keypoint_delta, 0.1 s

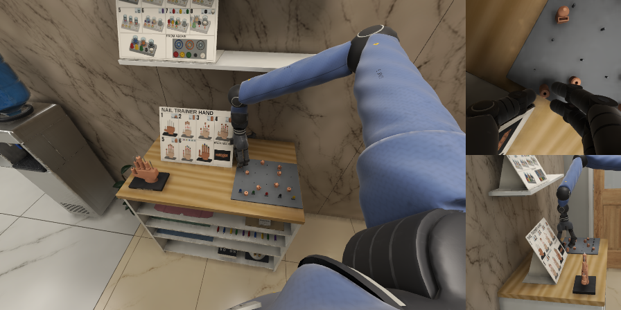R 36 689 679, 3 100 -6, 33 -7 -94, 22, tips 0 -23 176, 15 21 178, -15 22 178. Head -26 43. Camera 745, 0 69 72, 100 0 0

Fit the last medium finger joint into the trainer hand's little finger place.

R501513500501500496498500504t500500500i500500500m500500500 E501500
